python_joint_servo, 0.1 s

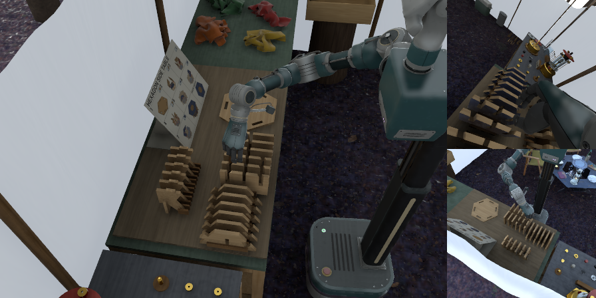R joints 50 24 -53 87 72 -71 -34, 550 33 1033, 0 0 -100, 19 98 0, 21, tips 15 29 124, 24 64 125, 6 65 125, -10 40 66, -22 39 59. Torso joints 863. Base. Camera 484 933 2191, 8 -62 -78, -100 -9 -4
arm.servo_j([0.879, 0.416, -0.925, 1.511, 1.259, -1.246, -0.596])
arm.gripper.move(0.021)
arm.move_thumb(0.015, 0.029, 0.124)
arm.move_index(0.024, 0.064, 0.125)
arm.move_middle(0.006, 0.065, 0.125)
arm.move_ring(-0.010, 0.040, 0.066)
arm.move_little(-0.022, 0.039, 0.059)
torso.move(0.863)
base.move(0.000, 0.000, 0.000)

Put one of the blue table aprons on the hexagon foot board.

arm.servo_j([0.853, 0.356, -0.952, 1.373, 1.286, -1.207, -0.773])
arm.move_ring(-0.010, 0.041, 0.066)
arm.move_little(-0.021, 0.039, 0.059)
